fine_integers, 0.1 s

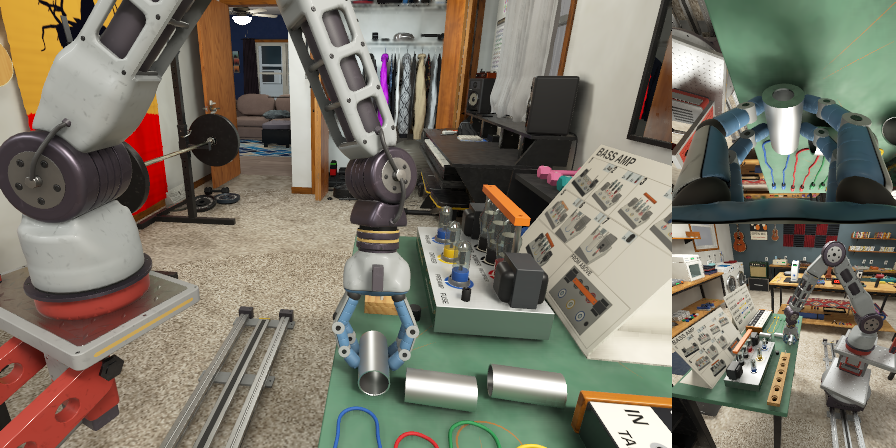R 413 -437 27, -24 -11 -97, 40 -92 0, 36, tips 18 -26 146, 18 26 146, -18 26 146, -18 -26 146. Camera -29 -609 391, 83 44 -34, 47 -88 1
41342,-43735,2675,29955,6279,-3955,3585,1814,-2590,14646,1842,2595,14628,-1842,2575,14639,-1842,-2571,14635

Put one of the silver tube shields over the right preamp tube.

41339,-43736,2668,29956,6276,-3953,1950,1814,-190,13646,1842,-805,13128,-1842,-1025,13039,-1842,1029,13035
